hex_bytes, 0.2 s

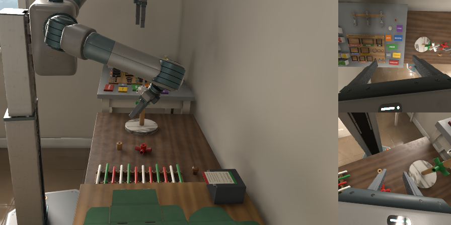R -122 624 1485, -51 83 23, 41 0 91, 60. L -162 253 2035, 0 100 0, 30 0 -95, 128. Base. Camera 803, 3 38 93, 100 -8 0

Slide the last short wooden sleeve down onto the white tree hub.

6EB61A9898FC81667F87B800800800800800800000800800800
